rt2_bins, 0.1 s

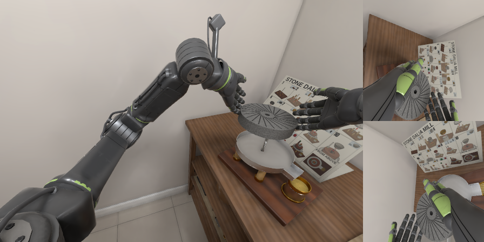R 517 -35 360, 32 93 -17, 69 -35 -63, 28, tips 56 104 74, 27 144 96, 4 150 106, -18 145 97, -40 123 85. L 516 13 362, 32 -93 -16, -69 -35 63, 30, tips 55 -104 74, 26 -144 97, 4 -153 102, -18 -145 97, -40 -122 85. Base. Head 28 36. Camera 102 42 524, 72 38 -58, 47 -89 0

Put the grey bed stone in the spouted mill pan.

0 140 121 129 128 128 128 180 128 128 128 128 128 128 128 128 128 128 128 128 128 128 128 140 121 129 128 128 128 177 128 128 128 128 128 128 128 128 128 128 128 128 128 128 128 128 128 128 128 128
